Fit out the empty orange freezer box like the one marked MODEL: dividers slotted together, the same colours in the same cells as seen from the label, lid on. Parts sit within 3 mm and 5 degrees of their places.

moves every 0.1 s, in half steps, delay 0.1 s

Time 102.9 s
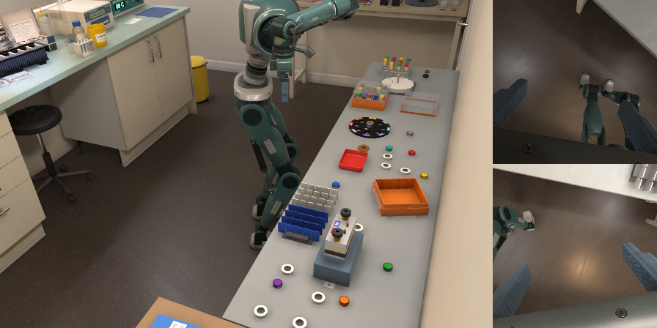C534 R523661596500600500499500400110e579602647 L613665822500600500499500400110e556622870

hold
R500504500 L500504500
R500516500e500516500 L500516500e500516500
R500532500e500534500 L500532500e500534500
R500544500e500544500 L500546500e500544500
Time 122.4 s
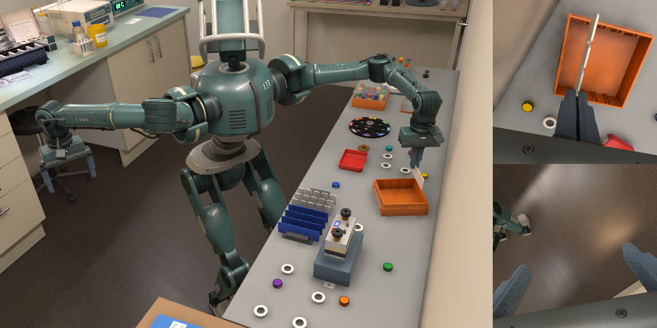C534 R366685514500600500418500442110e440626498 L620701539500600500400500502001e608648613

L501542501
L501530501
L501516501
L500508500
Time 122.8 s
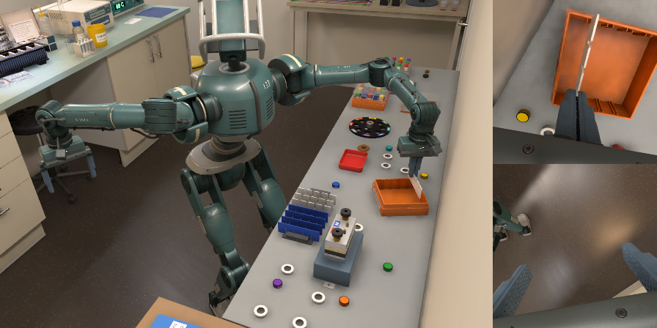C534 R366685514500600500418500442110e440626498 L620709539500600500400500503001e608652614

hold
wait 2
L500500500
L500506500503498500500
L500510500
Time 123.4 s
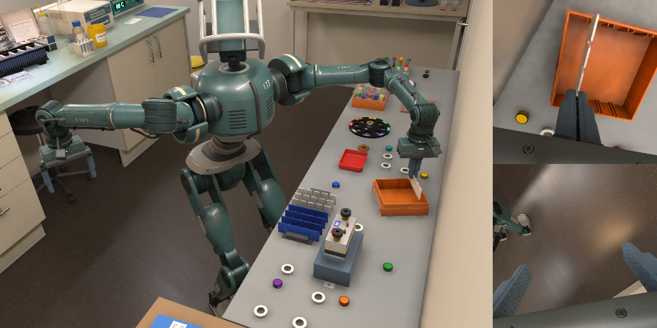C534 R366685514500600500418500442110e440626498 L620710539500600500400500503001e608653614

L500512500
L500510500e500500497
L500510500e499494499
L500510500
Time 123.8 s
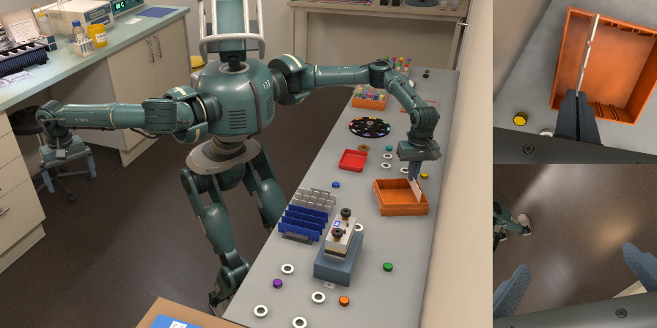C534 R366685514500600500418500442110e440626498 L620712539500600501400500502001e608653613

L500512500
L500516500
L500516500
L500510500
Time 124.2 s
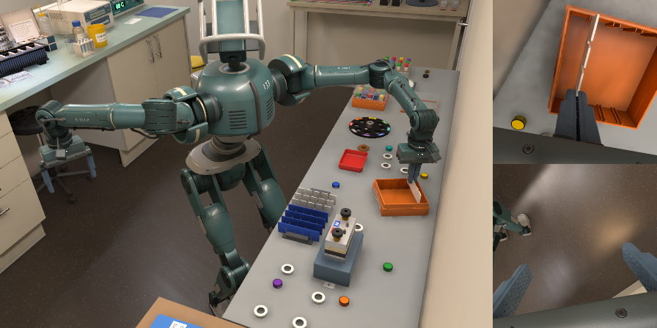C534 R366685514500600500418500442110e440626498 L620714539500600501400500502001e608653613

L499510501
L500510500
L500510500
L500510500
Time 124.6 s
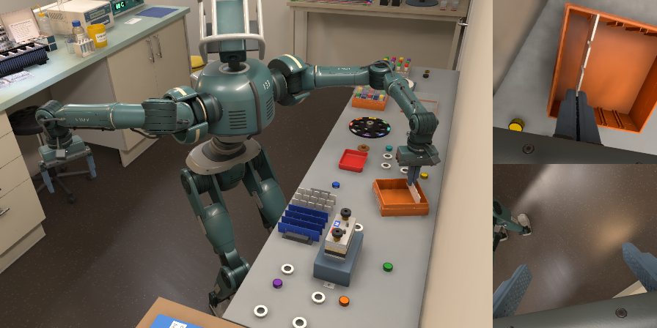C534 R366685514500600500418500442110e440626498 L620717539500600501400500502001e608654613

L500510500
L500510500
L500510500
L500510500
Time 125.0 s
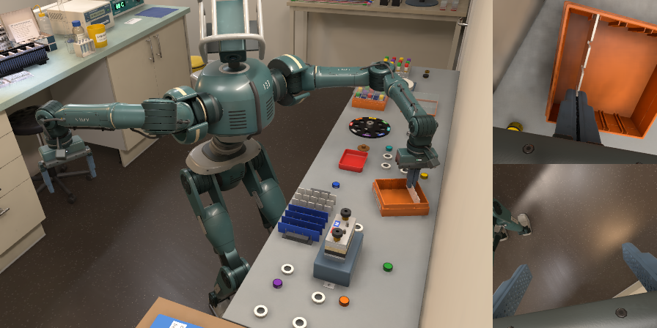C534 R366685514500600500418500442110e440626498 L620719539500600501400500502001e608655613

L500510500
L500510500
L500510500
L500508500
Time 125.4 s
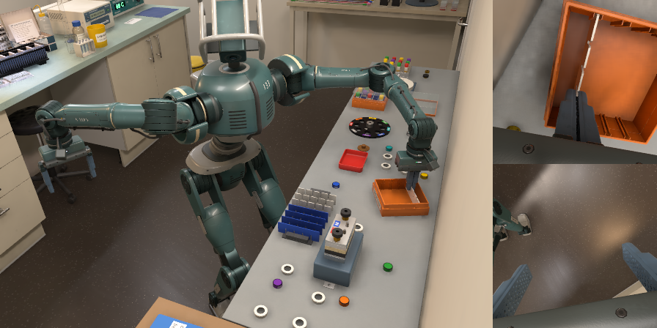C534 R366685514500600500418500442110e440626498 L620721539500600501400500502001e608656612

L500504500
hold
hold
L500500500500500500513
hold
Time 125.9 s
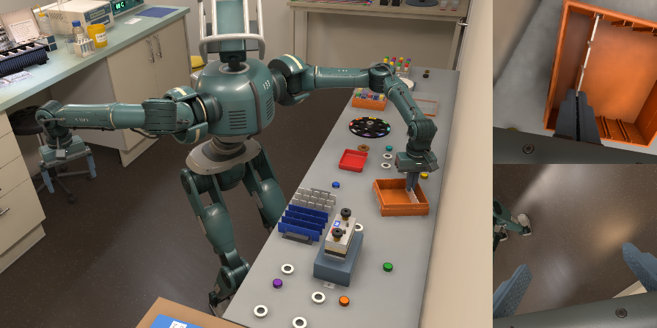C534 R366685514500600500418500442110e440626498 L620722539500600501400500502001e608657612

hold
hold
L500496500
L500488500
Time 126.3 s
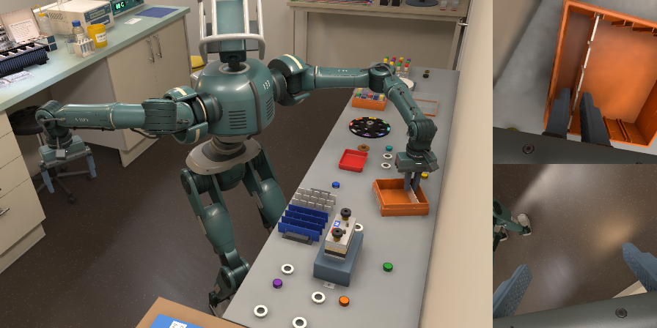C534 R366685514500600500418500442110e440626498 L620722539500600501400500502014e608657612

L500472500
L500452500
L494440500500498500500
L483440501500494500500
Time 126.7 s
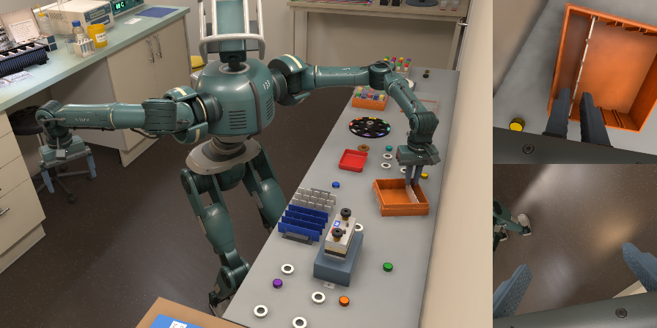C534 R366685514500600500418500442110e440626498 L620714539500600501400500502014e608655613

L466450501500486500508
L448466500500478500500e497474506
L432482499501472501500
L421494500500466500500
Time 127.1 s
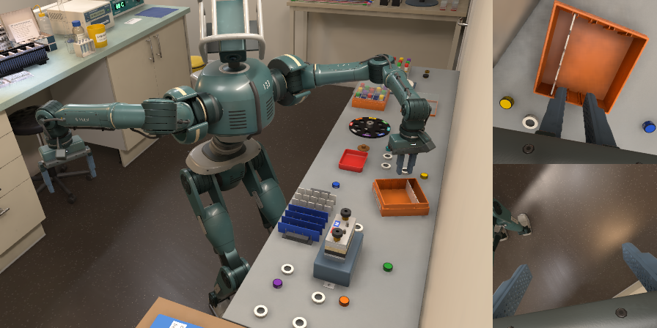C534 R366685514500600500418500442110e440626498 L611705539500600501401500490022e608650614

L414500501500464500500
L414500501500464500500
L414500501500464500500
L412500500501462501500
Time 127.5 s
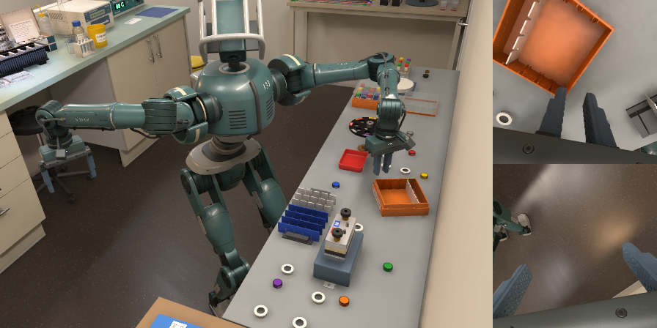C534 R366685514500600500418500442110e440626498 L593704539500600500407501464022e607648613

L415500500501462501500e489484476
L415500500500464500500e488480475
L414500501500464500500
L414500501500464500500
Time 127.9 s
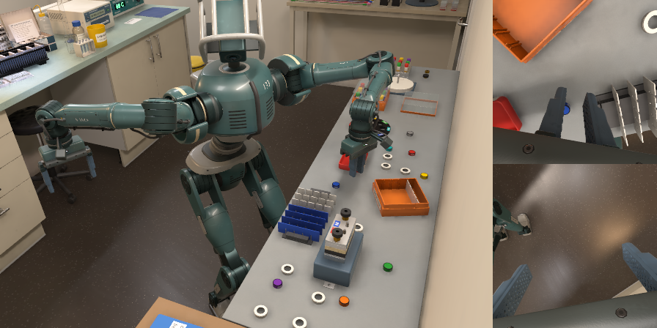C534 R366685514500600500418500442110e440626498 L573704539500600501420500439022e605645608

L415498500500464500500
L415498500500464500500
L416502498500464500500
L419506501499464501500e470486456
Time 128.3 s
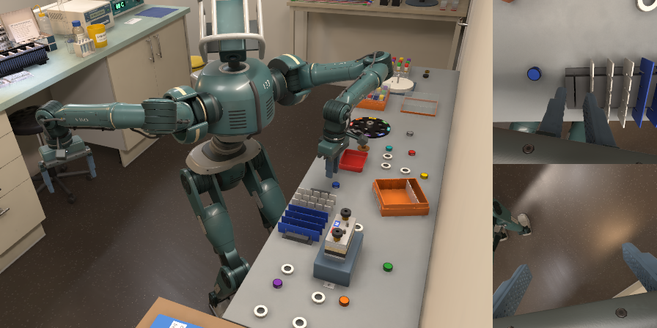C534 R366685514500600500418500442110e440626498 L555704540500600501440501420022e601642600

L431512501499470501500e472486463
L448520500500478500500
L467524500500486500500
L486522500500492500500
